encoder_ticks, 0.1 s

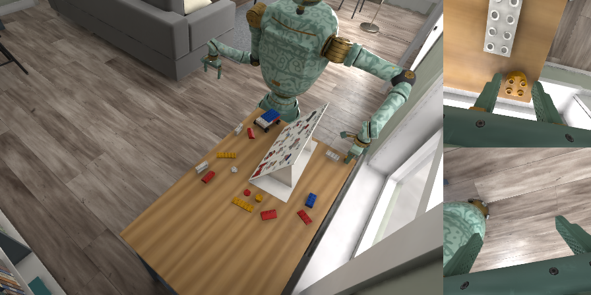R joints -5 -3 56 122 140 139 73, 194 -472 680, 1 0 -100, 5 -100 0, 110. L joints 116 106 -130 105 -123 78 -105, 298 560 760, 0 0 -100, -100 -7 0, 46. Torso joints 248. Base. Camera 1325 555 1741, -50 -39 -78, -67 74 6
1989,2015,2682,3431,3641,3632,2884,110,3370,3251,565,3247,645,2933,859,46,248,0,0,2048

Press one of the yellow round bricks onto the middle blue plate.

1989,2015,2682,3431,3641,3632,2884,110,3370,3253,566,3250,640,2932,862,6,248,0,0,2048
